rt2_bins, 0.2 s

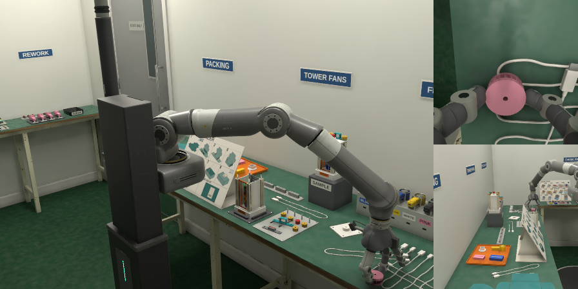R 426 -615 31, 0 0 -100, 100 1 0, 45, tips 0 -35 176, 30 112 167, 0 33 178, -30 112 167. Base. Camera -709 -1259 881, 59 75 -31, 78 -63 -4

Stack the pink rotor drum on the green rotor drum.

0 128 128 129 128 128 128 206 128 128 128 128 124 130 128 128 128 128 124 130 128 128 128
